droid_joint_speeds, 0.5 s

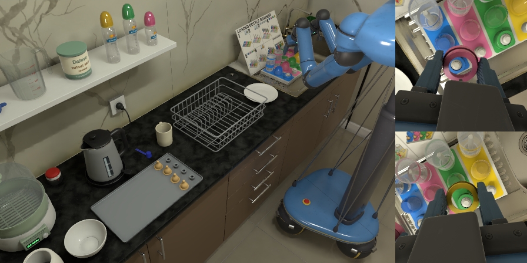R joints -2 29 106 -3 -107 5, 643 -205 189, 47 -3 -88, -8 -100 -1, 49. L joints -27 34 97 -1 -108 3, 601 -53 181, 35 -16 -92, -41 -91 1, 55. Torso joints 670. Base. Camera -605 1412 1152, 63 -41 -66, -56 -83 -1

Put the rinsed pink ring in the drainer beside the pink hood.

[0.00, 0.00, 0.00, 0.00, 0.00, 0.00, 0.59, 0.00, 0.00, 0.00, 0.00, 0.00, 0.00, 0.54, 0.000, -0.001, -0.079, -0.080]
